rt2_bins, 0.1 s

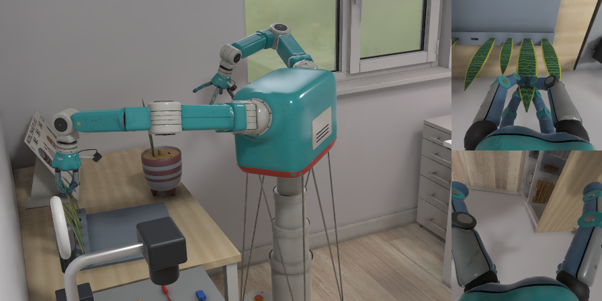R 418 -195 256, 36 9 -93, 89 27 37, 126, tips 0 -94 107, 94 0 109, 0 95 109, -95 0 109. L 426 690 224, 11 11 -99, -99 1 -11, 2, tips 0 9 121, 11 0 123, 0 -6 123, -6 0 123. Base. Camera -779 1820 920, 47 -81 -35, -88 -48 -5

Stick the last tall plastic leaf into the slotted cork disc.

0 128 128 128 128 128 128 0 128 128 128 128 128 128 128 128 128 128 128 128 129 128 134 128 128 128 255 128 128 128 128 128 128 128 128 128 128 128 128 128 128 128
